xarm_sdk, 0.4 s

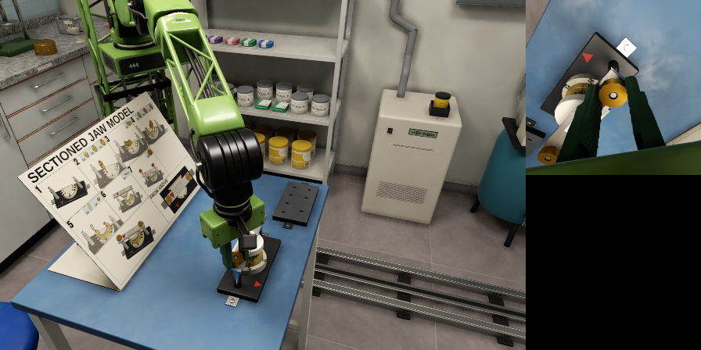R 1143 -234 947, 0 0 -100, 2 -100 0, 27. Base. Camera 1589 -490 1513, -66 48 -57, 59 81 -1
arm.set_servo_cartesian([1143.0, -233.8, 946.5, 179.9, -0.1, 1.3])
arm.set_gripper_position(223)
base.move(0.0, 0.0, 0.0)

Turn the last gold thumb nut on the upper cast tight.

arm.set_servo_cartesian([1143.1, -233.8, 947.6, 180.0, -0.2, -36.9])
arm.set_gripper_position(4)
